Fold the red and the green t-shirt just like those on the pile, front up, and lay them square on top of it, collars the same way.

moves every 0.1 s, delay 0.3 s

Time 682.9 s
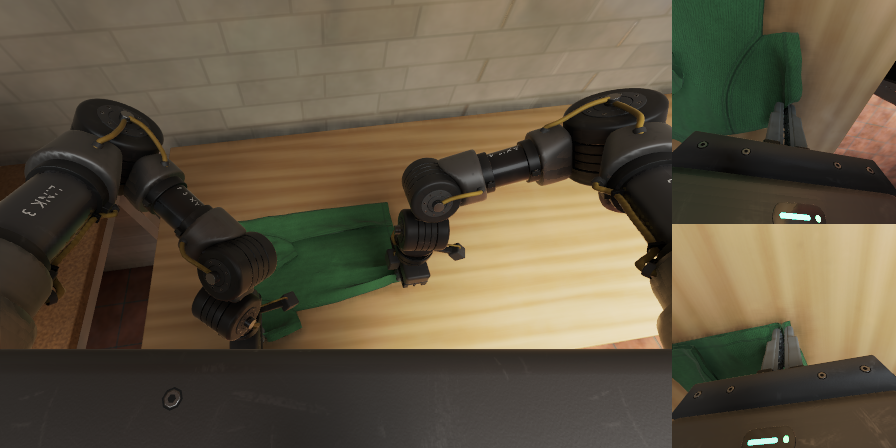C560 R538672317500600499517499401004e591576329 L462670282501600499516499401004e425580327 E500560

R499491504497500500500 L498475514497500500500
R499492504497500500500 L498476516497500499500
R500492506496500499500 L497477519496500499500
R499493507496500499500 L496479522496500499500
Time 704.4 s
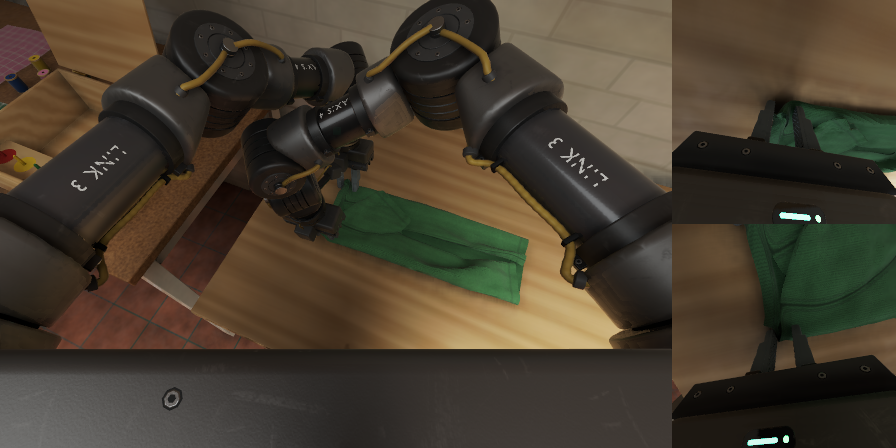C560 R496653333522596516592485463023e530551328 L508653365511598485592484463022e465556330 E500560

R506502498 L506502497498501497495
R505502499499500499496 L507502497
L505502498499500499496
R503502500500500500497
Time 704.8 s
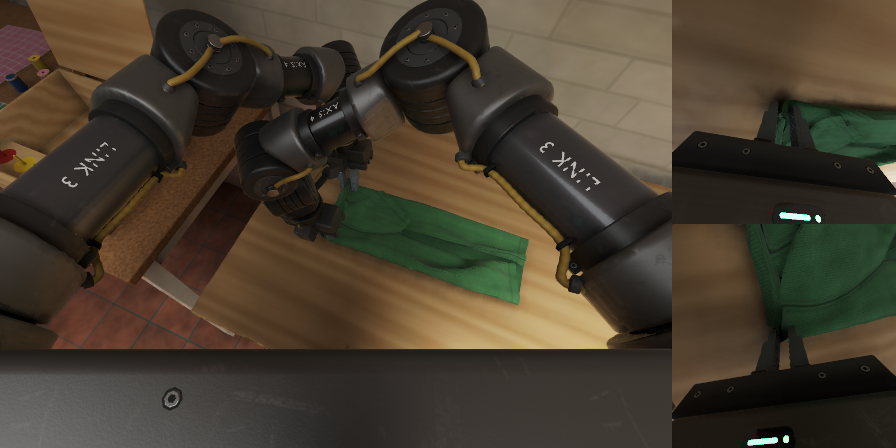C560 R497653333526596514591480464014e528552328 L510653364516597483591479464013e463557330 E500560

L499502501500500500497
R499502500500500500497 L500502501500500500500
L499503501
hold
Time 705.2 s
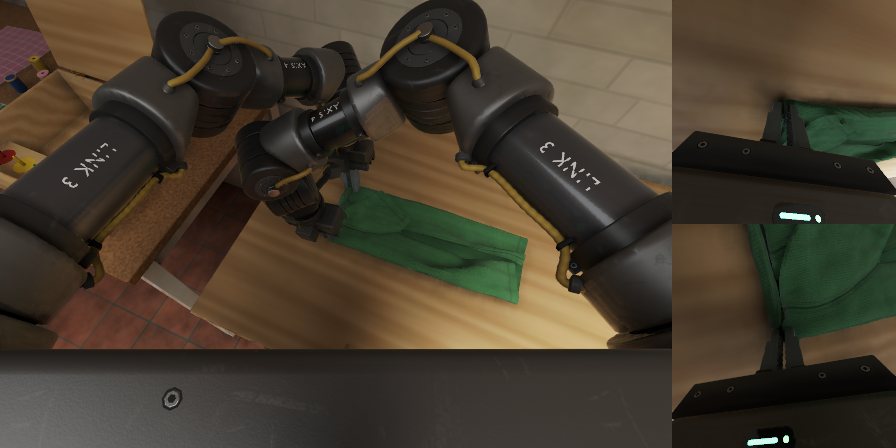C560 R498653332527595514591480464006e528552328 L511653363517597482590477464006e463557330 E500560

L499503501500500500497
hold
R499502500499500500504
hold
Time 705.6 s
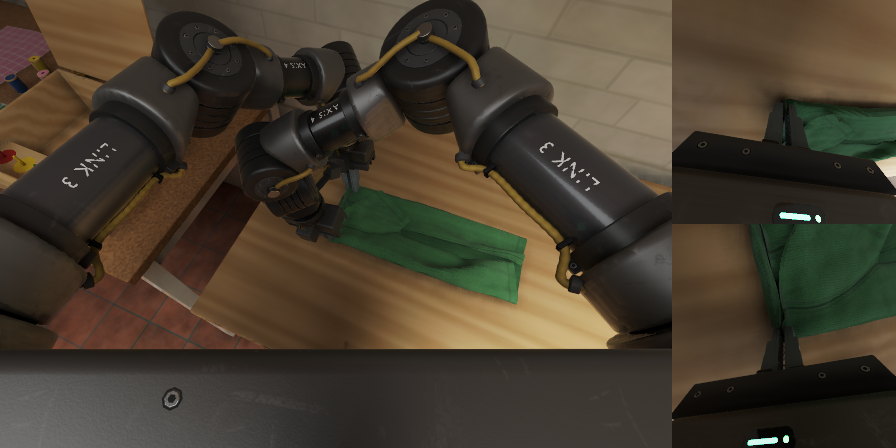C560 R498653332527595514591479464005e528552328 L511653363517597482590477464005e463557330 E500560

hold
L498503501500500501504
hold
hold
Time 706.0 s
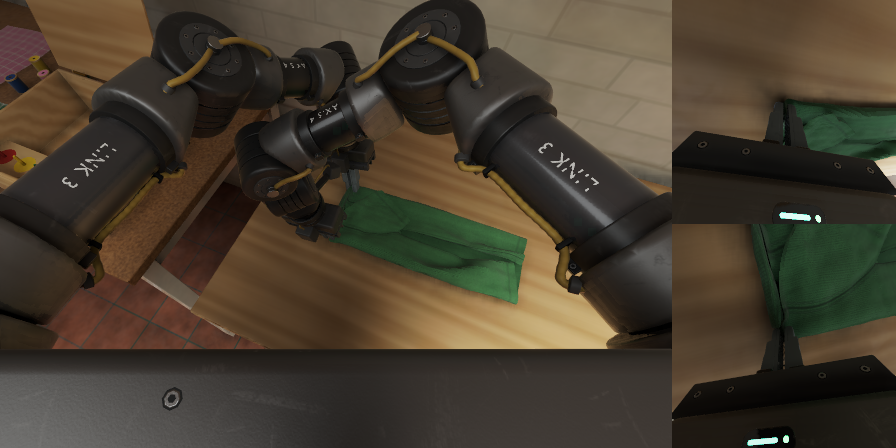C560 R498653332528595513591479464005e528552328 L511653363518597482590476464005e463557330 E500560

R500500500 L499501501
R500498500500499501500 L499499501501499501500
R501495500500498501500 L499496501501498501500
R502492499500498500500 L499492501
R504487498500498500500 L500488501500497500500
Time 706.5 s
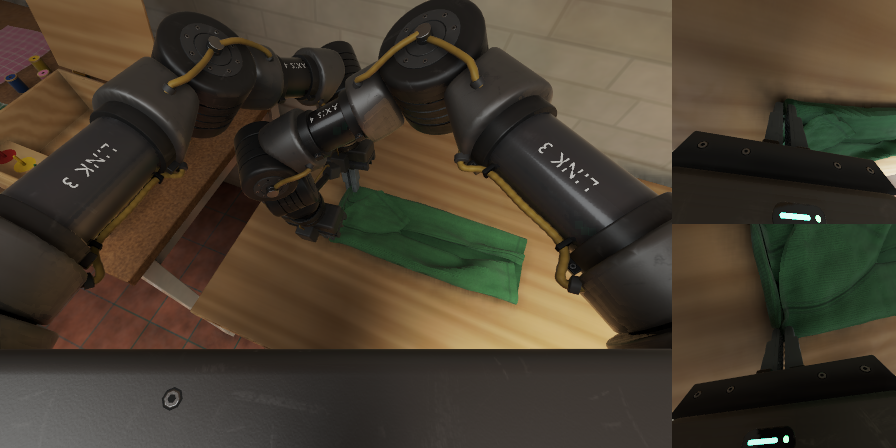C560 R498653332527595513591479464005e528552328 L511653363517597481590477464005e463557330 E500560

R505484498500497500500 L501484500500497500500
R506482498500496500500e504477501 L502482499500496500500
R507481497500496500500e501472499 L503480499500496500500
R508480496500496499500e502474499 L504480498500496500500
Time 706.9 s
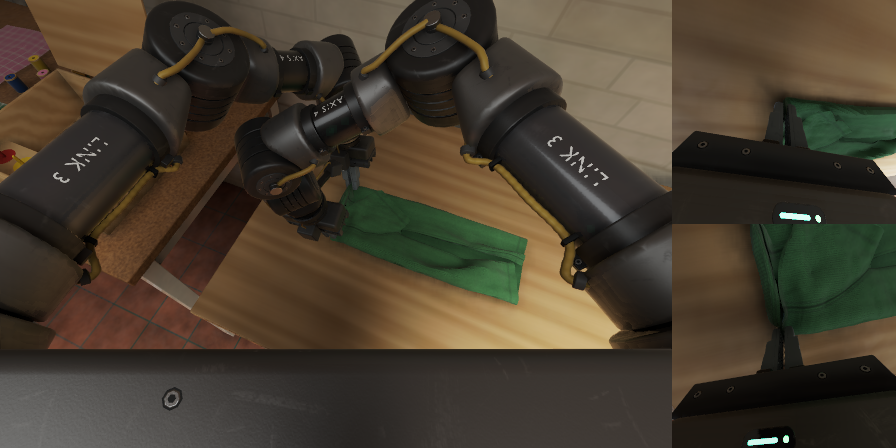C560 R500649331526595514592480466005e530548328 L511649363518597482591477467005e461553331 E500560

R509481496499497499500e508479501 L504480498500496500500
R509482496499497500500 L504481498500496500500
R509482497499497500500 L505482498500497500500
R510482497500496500500e507478499 L506482497500497500500
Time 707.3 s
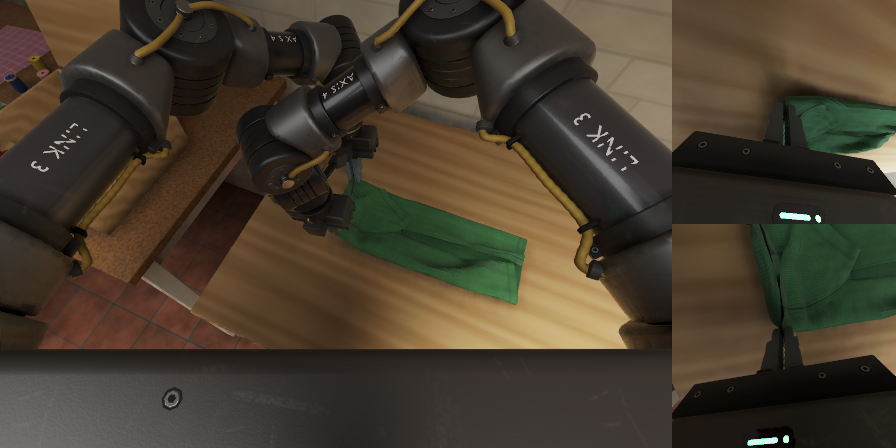C560 R502641330526595516594479472005e532538329 L512642363518597484593477471005e459548332 E500560

R511482496500496500500e504473496 L507483496499497500500
R512482495500497500500e508473497 L508482496500497500500
R512483494499497500500 L509483495500497500500
R513483494500497500500 L510483495500497500500
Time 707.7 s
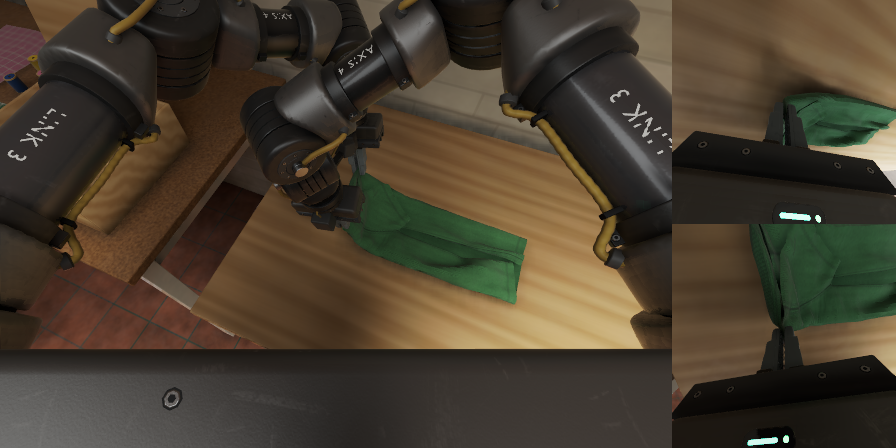C560 R506634329525595517595480476005e535529328 L514634361519597484594477476005e458543331 E500560

R513484495500497499500 L510484496500497500500
R513485495500498499500 L510485495500497500500
R512486495500498500500 L510486495
R511489495500498500500 L508489496500498500500
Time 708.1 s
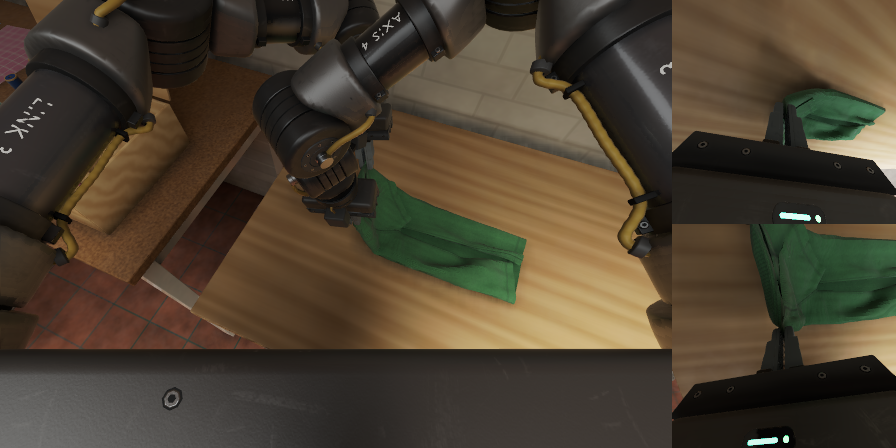C560 R511627327524595518596480480005e540522328 L518627360520597485595477480005e458539331 E500560

R509491496 L507491497
R506494498 L505494498
R503496499 L503496499499499500500
R501499499499499500500
